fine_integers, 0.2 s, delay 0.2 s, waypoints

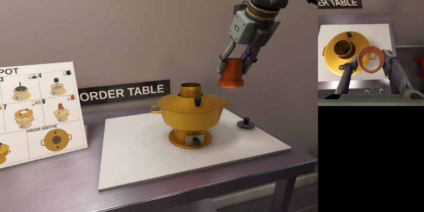R 640 26 255, 58 -6 -82, -10 -99 1, 57. Camera 208 378 333, 90 -26 -34, -30 -95 -5
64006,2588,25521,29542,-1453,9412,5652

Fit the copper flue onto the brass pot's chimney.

69861,11905,27086,29846,-165,9618,4717
